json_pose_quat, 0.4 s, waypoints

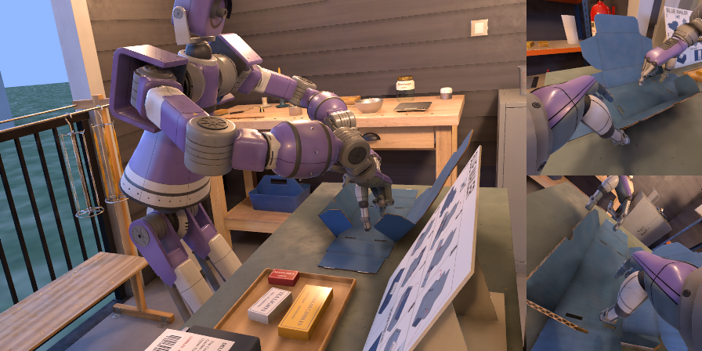R 534 -75 33, 10 -3 -99, 21 98 -1, 49, tips 15 3 125, 16 91 125, 6 44 74, -10 40 66. L 453 120 51, -8 -59 -81, -98 20 -5, 50, tips 15 -4 126, 15 -95 125, 6 -43 74, -10 -40 66. Base. Camera 763 -1093 468, -43 86 -28, 90 41 -11
{"right": {"position": [0.534, -0.075, 0.033], "rotation": [0.051, 0.104, 0.993, -0.012], "gripper": 0.049, "thumb": [0.015, 0.003, 0.125], "index": [0.016, 0.091, 0.125], "middle": [0.006, 0.044, 0.074], "ring": [-0.010, 0.040, 0.066]}, "left": {"position": [0.453, 0.120, 0.051], "rotation": [0.224, 0.593, -0.743, 0.216], "gripper": 0.050, "thumb": [0.015, -0.004, 0.126], "index": [0.015, -0.095, 0.125], "middle": [0.006, -0.043, 0.074], "ring": [-0.010, -0.040, 0.066]}, "base": [0.000, 0.000, 0.000]}

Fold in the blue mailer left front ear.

{"right": {"position": [0.532, -0.074, 0.012], "thumb": [0.016, 0.003, 0.125], "index": [0.015, 0.091, 0.125], "ring": [-0.010, 0.040, 0.065]}, "left": {"position": [0.465, 0.121, 0.033], "rotation": [0.223, 0.595, -0.741, 0.217], "gripper": 0.052, "thumb": [0.015, -0.001, 0.125], "index": [0.015, -0.091, 0.125], "middle": [0.006, -0.044, 0.075], "ring": [-0.010, -0.040, 0.067]}}
